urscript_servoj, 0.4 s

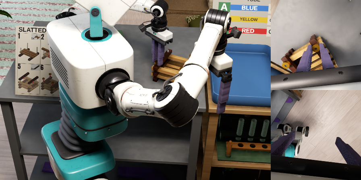R joints 1 119 34 117 -47 103 -139, 294 -329 1186, 0 0 -100, 0 -100 0, 128. L joints 83 54 -86 104 -95 90 -117, 455 263 918, 0 0 -100, -23 97 0, 23. Torso joints 380. Base. Camera -392 -1202 2033, 36 71 -60, 89 -45 0
servoj([0.0147, 2.0803, 0.5866, 2.0411, -0.8288, 1.7927, -2.4297]) # right
rq_move(0) # right
servoj([1.4472, 0.9415, -1.4989, 1.8188, -1.6507, 1.5631, -2.0364]) # left
rq_move(209) # left
set_torso([0.380])
set_base([0.000, 0.000, 0.0000])

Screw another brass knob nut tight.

servoj([1.4442, 0.9429, -1.4955, 1.8204, -1.6524, 1.5621, -2.8200]) # left
rq_move(179) # left
set_base([0.000, 0.000, -0.0001])
